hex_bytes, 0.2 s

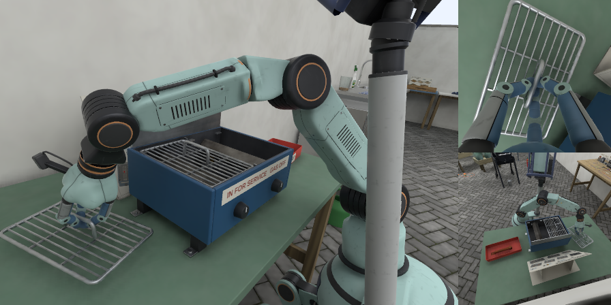R -267 343 434, -38 91 18, 50 4 86, 0, tips 0 -6 146, 5 2 146, -5 3 147. Base. Camera 1173, 3 36 93, 100 -10 0

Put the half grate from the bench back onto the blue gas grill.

8F778B5DB8AE7FE7D0B5D8008277D97D97E57B28277E77B3800800800
